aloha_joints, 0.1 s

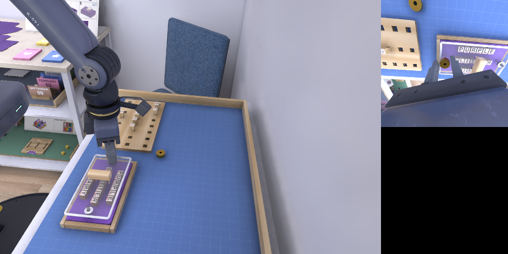R joints 6 45 96 0 39 153, 482 -43 67, -1 0 -100, 36 -93 0, 30. Torso joints 538. Base. Camera 689 -509 518, -4 80 -60, 100 8 5
[0.101, 0.788, 1.674, -0.004, 0.684, 2.670, 0.27, 0.538, 0.000, 0.000, 0.000]

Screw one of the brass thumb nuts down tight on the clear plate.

[0.101, 0.788, 1.675, -0.008, 0.681, 2.280, 0.27, 0.538, 0.000, 0.000, 0.000]
